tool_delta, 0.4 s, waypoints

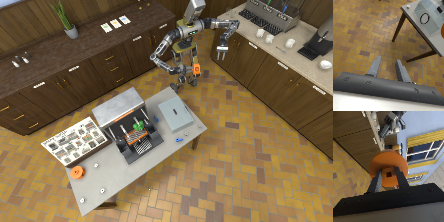R 191 1275 1198, 100 0 7, 0 -100 0, 37. L 504 1289 1342, -10 77 -63, -99 0 16, 40. Base. Camera 1574, -5 87 49, 100 6 0

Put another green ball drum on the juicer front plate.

R501501498499500500463 L500501499500500500500 B457503424
